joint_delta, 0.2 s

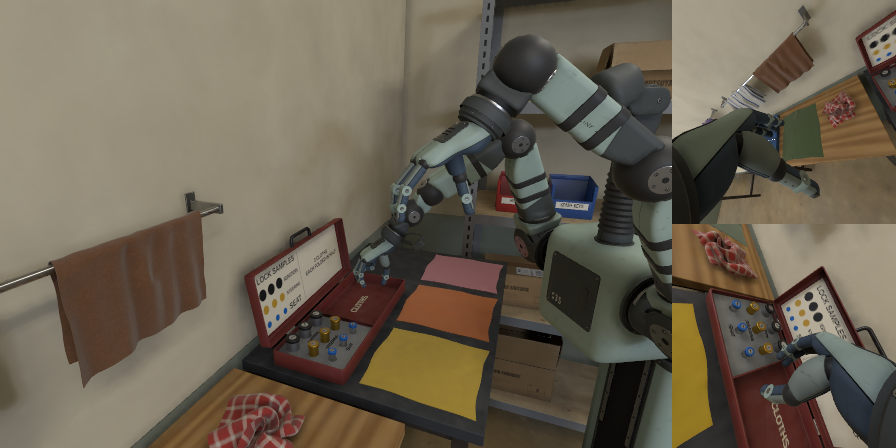R joints 161 -8 -12 117 -15 -8 2, 516 -214 158, -1 0 -100, 100 2 -1, 40, tips 13 13 105, 20 66 106, 5 65 106, -9 34 56. L joints 158 1 23 39 74 -69 -61, 521 214 471, 0 0 -100, -100 0 0, 81, tips 13 10 103, 18 -89 104, 3 -89 105, -11 -90 102. Torso joints 599. Base. Camera 699 708 616, -9 -95 -30, -99 10 -2

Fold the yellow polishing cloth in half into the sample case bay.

R500500500500500500500499t500501500i500500500m500500500r500500500 L500500500500500500500500 B495507453
